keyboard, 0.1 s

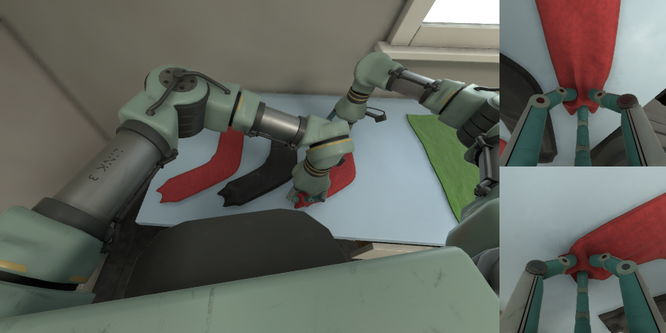R 316 527 498, -1 100 0, -90 0 -44, 23, tips 0 -20 146, 17 10 146, -17 9 146. L 151 527 251, 0 100 0, 86 0 -52, 21, tips 0 18 146, 16 -10 146, -16 -9 146. Base. Head -8 56. Camera 1363, 0 83 56, 100 0 0

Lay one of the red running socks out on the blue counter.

R> s1 x13 thumb 0 3 -3 index -7 -5 -4 middle 9 -5 -4 L> d1 w1 x10 index 3 -2 0 middle -2 -2 0
